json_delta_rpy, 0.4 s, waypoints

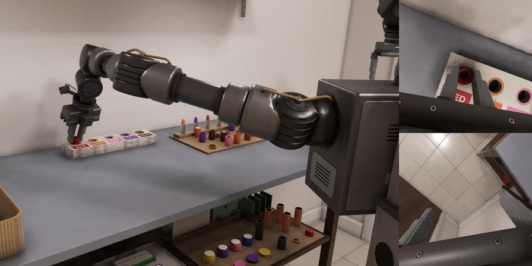R 572 -311 263, 0 0 -100, 0 100 0, 110. L 536 779 51, 32 25 -91, 61 -79 0, 23. Base. Camera -761 623 460, 94 -18 -29, -17 -98 5

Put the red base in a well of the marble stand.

{"right": {"position": {"x": 0.2, "y": -0.1, "z": -0.2}}, "left": {"position": {"x": 0.2, "y": 0.2, "z": -1.3}, "rotation": {"roll": -0.2, "pitch": -0.1, "yaw": 0.2}, "grip": 0.32}, "base": {"forward": -0.1, "left": 0.0, "turn_left": 0.0}}
